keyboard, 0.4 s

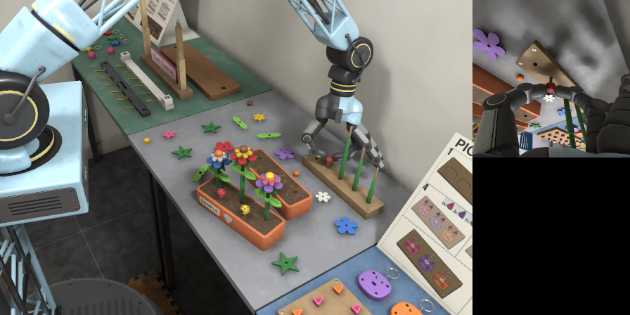R 256 735 916, -6 97 -23, 97 1 -23, 12, tips 0 -20 159, 30 124 157, 0 15 161, -30 124 157. Camera 794, 1 63 78, 100 -2 0

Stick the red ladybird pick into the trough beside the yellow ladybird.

> r21 x12 thumb 0 3 -2 index 0 -9 7 middle 0 -5 -3 ring 0 -9 7
